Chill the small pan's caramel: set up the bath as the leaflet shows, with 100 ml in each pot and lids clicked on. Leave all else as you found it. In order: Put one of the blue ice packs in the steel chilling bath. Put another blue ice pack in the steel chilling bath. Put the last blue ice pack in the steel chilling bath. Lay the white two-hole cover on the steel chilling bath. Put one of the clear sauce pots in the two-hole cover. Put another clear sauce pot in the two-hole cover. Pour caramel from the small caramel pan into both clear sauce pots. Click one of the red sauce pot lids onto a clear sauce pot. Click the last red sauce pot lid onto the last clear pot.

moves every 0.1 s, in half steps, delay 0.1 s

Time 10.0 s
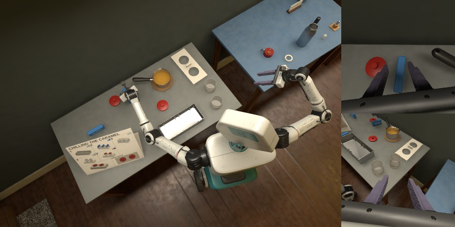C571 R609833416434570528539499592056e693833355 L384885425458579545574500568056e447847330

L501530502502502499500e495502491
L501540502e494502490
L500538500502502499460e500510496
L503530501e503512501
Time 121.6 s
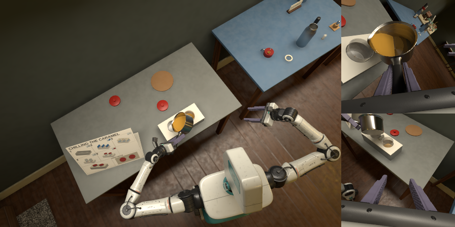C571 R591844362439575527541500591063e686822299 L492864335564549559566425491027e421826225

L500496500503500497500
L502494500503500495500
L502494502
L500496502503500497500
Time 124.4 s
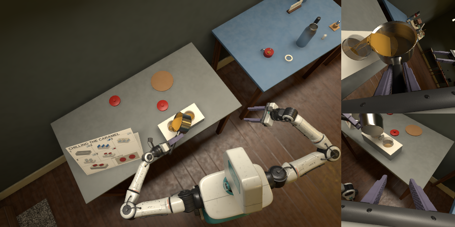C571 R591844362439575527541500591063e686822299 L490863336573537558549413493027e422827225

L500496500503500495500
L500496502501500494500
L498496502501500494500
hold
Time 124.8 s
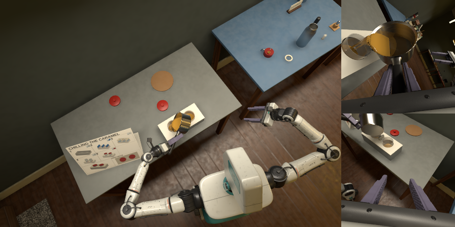C571 R591844362439575527541500591063e686822299 L490863336574534558546412493027e422827225

hold
L502496500502500498500
hold
L500498502
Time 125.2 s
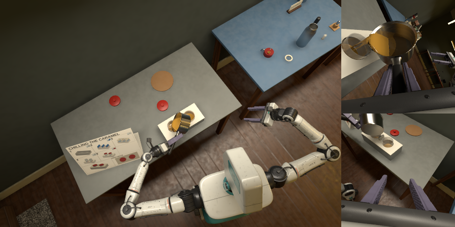C571 R591844362439575527541500591063e686822299 L489863336574533558545411493027e422827225

hold
hold
L502496500503500497500
hold
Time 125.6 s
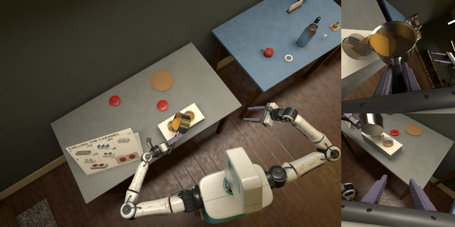C571 R591844362439575527541500591063e686822299 L489863336575533558545411493027e422828225

L500496502501500494500
L498498502501500494500
L498498502501500494500
hold
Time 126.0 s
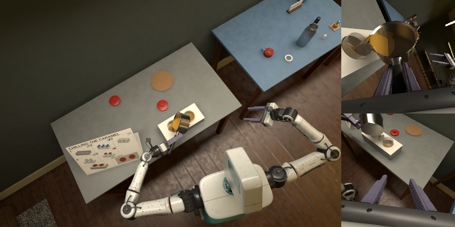C571 R591844362439575527541500591063e686822299 L489863336576531558542409494027e422828225

L500496502503500495500
L500496502503500495500
L498496502501500496500
hold
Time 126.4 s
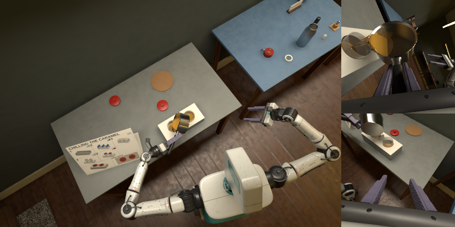C571 R591844362439575527541500591063e686822299 L488863336577529557539408494027e422829225

hold
L502498500504500499500
hold
hold
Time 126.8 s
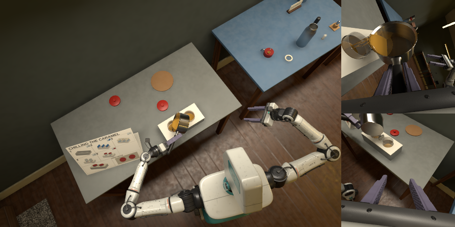C571 R591844362439575527541500591063e686822299 L488863336577528558538408494027e422829225

hold
hold
hold
hold
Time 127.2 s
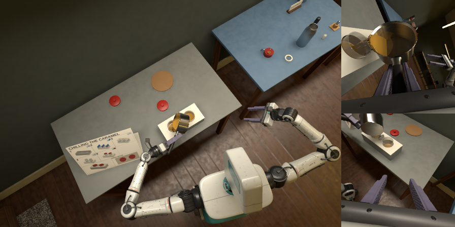C571 R591844362439575527541500591063e686822299 L488863336577528558538408494027e422829225

hold
hold
L502498502
hold
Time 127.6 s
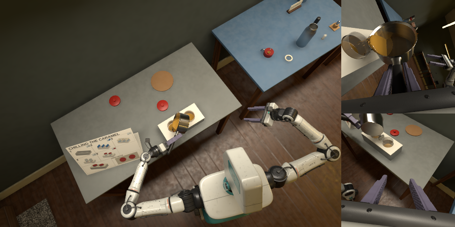C571 R591844362439575527541500591063e686822299 L488863336577528558538408494027e422829225

hold
hold
L500496500501500496500
L500494500
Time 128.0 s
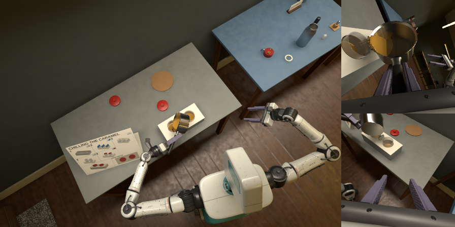C571 R591844362439575527541500591063e686822299 L489863336577528558538408494027e422829225

hold
hold
L502500500504500501500
L502500500503500505500
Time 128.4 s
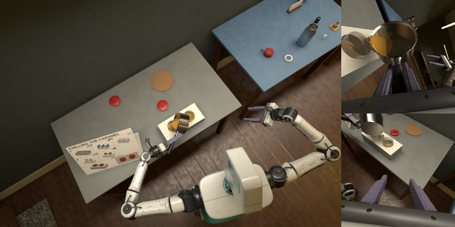C571 R591844362439575527541500591063e686822299 L488863336577528557537407495027e422829225

L504500501504500509500
L506498501505500513500
L508498500505500515500
L508498500505500515500
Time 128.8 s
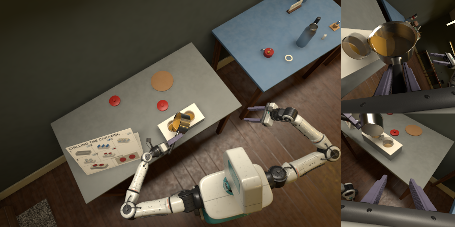C571 R591844362439575527541500591063e686822299 L489863336574534558545411494027e422828225

L506496501504500509500
hold
hold
hold
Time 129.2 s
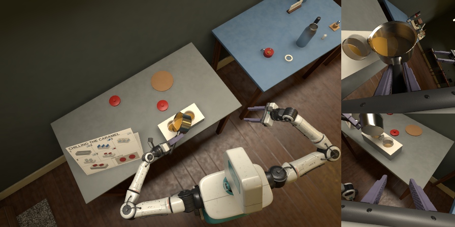C571 R591844362439575527541500591063e686822299 L490863336572538558551414493027e422827225

hold
hold
hold
hold
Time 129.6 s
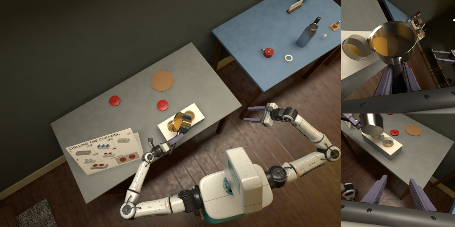C571 R591844362439575527541500591063e686822299 L490863336572537558550414493027e422827225

hold
hold
hold
hold
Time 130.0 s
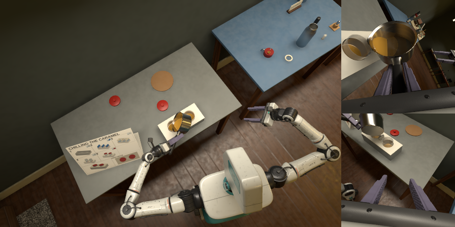C571 R591844362439575527541500591063e686822299 L490863336572537558550414493027e422827225

hold
hold
hold
hold
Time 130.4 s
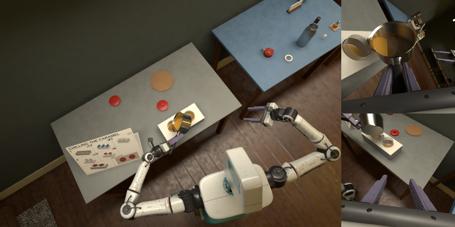C571 R591844362439575527541500591063e686822299 L490863336572537558550414493027e422827225

hold
hold
hold
hold
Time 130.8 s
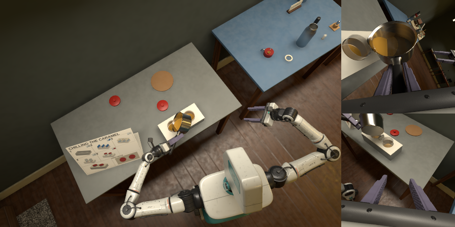C571 R591844362439575527541500591063e686822299 L490863336572537558550414493027e422827225

hold
hold
hold
hold
